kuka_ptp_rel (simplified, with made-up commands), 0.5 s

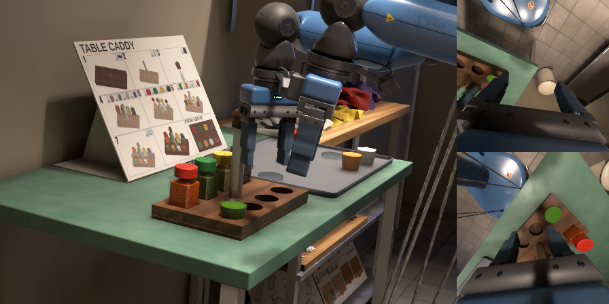R joints -43 7 92 2 -98 91, 369 61 123, -1 3 -100, 74 67 1, 58. L joints 7 -33 134 0 -91 0, 267 239 174, 17 2 -98, -12 99 0, 94. Torso joints 830. Base. Camera 46 1283 422, 30 -93 -23, -94 -32 8

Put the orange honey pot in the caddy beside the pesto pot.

R: PTP_REL {A1 14.02, A2 -18.27, A3 18.51, A4 2.51, A5 -3.15, A6 -30.88}
R: GRIP(62.4)
L: PTP_REL {A1 0.29, A2 0.10, A3 -0.11, A4 0.09, A5 -0.02, A6 -0.27}
